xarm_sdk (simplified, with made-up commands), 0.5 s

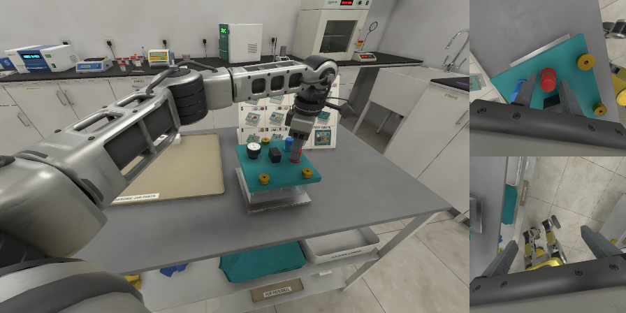R 330 -250 360, 0 0 -100, -29 -96 0, 110. L 558 96 152, 0 0 -100, -100 -4 0, 40. Base. Camera 115 43 455, 68 39 -62, 50 -86 0
right.set_servo_cartesian([330.4, -249.7, 360.3, -180.0, -0.1, -17.0])
right.set_gripper_position(850)
left.set_servo_cartesian([558.3, 95.8, 151.6, 179.9, 0.1, -88.0])
left.set_gripper_position(310)
base.move(0.0, 0.0, 0.0)

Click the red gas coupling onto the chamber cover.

right.set_servo_cartesian([330.1, -249.9, 360.1, -180.0, -0.1, -17.0])
left.set_servo_cartesian([557.6, 94.0, 167.6, 179.9, 0.1, -88.0])
